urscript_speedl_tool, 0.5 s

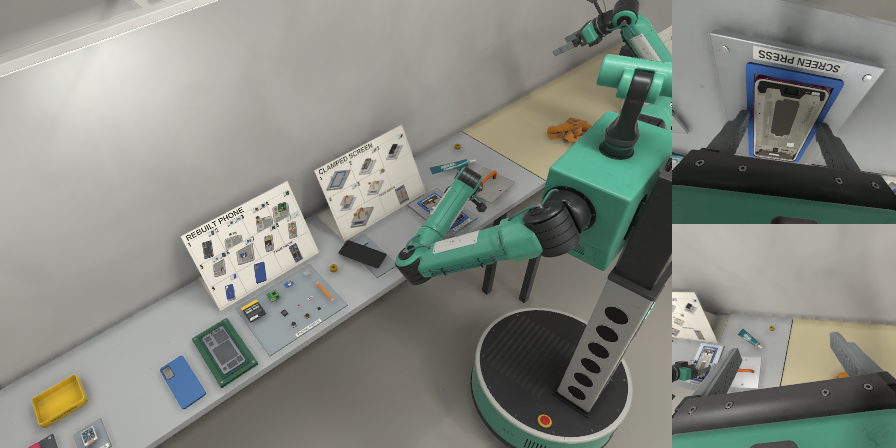R 697 882 1658, -63 65 43, 60 5 80, 110. L 286 1325 1342, -21 93 29, -81 0 -59, 84. Base. Camera 1357, -7 71 70, 100 9 0

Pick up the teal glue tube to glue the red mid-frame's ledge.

speedl(in_tool([0.000, 0.000, 0.000, 0.00, 0.00, 0.00]), a=5) # right
rq_move(0) # right
speedl(in_tool([-0.023, 0.007, -0.066, 0.02, -0.02, 0.06]), a=5) # left
rq_move(61) # left
set_base([0.000, 0.000, 0.000])
